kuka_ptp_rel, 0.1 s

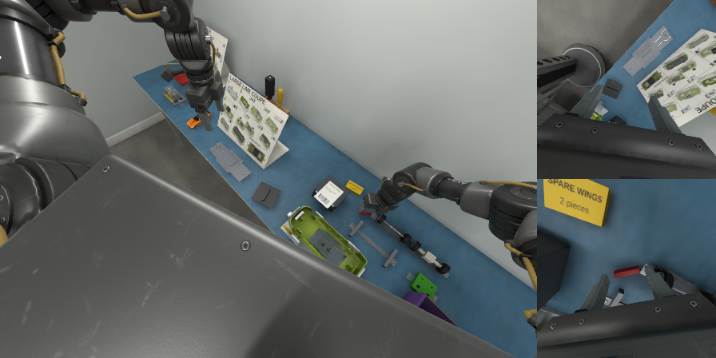R joints 73 18 -125 65 -47 1 -58, 547 -243 856, 0 0 -100, 35 -94 0, 62. L joints 118 57 -112 123 -84 13 75, 431 381 1219, 0 0 -100, 98 20 0, 80. Torso joints 939. Base. Camera 109 30 1617, 44 22 -87, 45 -89 0

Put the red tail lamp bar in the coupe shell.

R: PTP_REL {A1 -0.53, A2 -0.44, A3 -0.14, A4 -1.16, A5 0.32, A6 0.34, A7 -0.37}
L: PTP_REL {A1 -0.01, A2 0.05, A3 -0.02, A4 -0.05, A5 0.00, A6 -0.01, A7 -0.10}
